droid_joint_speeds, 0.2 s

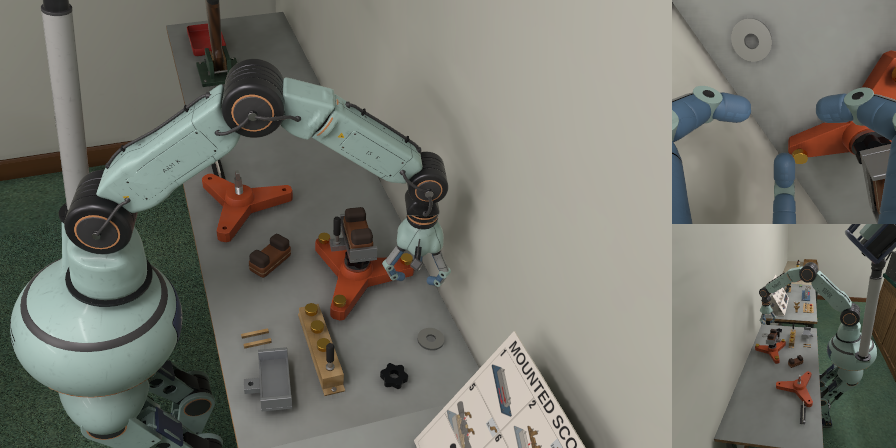R joints 14 38 80 2 54 -139, 558 -141 165, 1 0 -100, -56 83 -1, 53, tips 0 -35 136, 30 17 136, -29 17 136. Torso joints 284. Base. Camera 97 -1091 1237, 21 71 -67, 96 -28 1

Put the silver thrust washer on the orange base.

[0.11, 0.36, -0.29, 0.02, -0.06, -0.12, 0.62, 0.000, 0.000, 0.000, 0.000, 0.000, 0.000, 0.000, 0.000, 0.000, 0.000, 0.000, 0.000, 0.00]
